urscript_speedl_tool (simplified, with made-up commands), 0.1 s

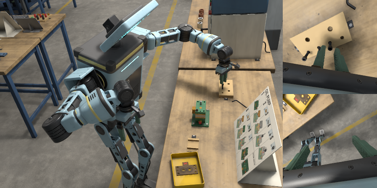R -148 875 944, 0 100 0, -52 0 -85, 110. L 406 1110 1577, -1 100 -1, -76 -1 -65, 23. Base. Camera 1196, -7 59 81, 99 11 0

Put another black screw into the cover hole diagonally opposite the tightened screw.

right: speedl(in_tool([0.000, 0.000, 0.000, 0.00, 0.00, 0.00]), a=5)
right: rq_move(0)
left: speedl(in_tool([-0.002, 0.001, 0.041, 0.06, -0.06, 0.00]), a=5)
left: rq_move(202)
set_base([0.000, 0.000, 0.00])
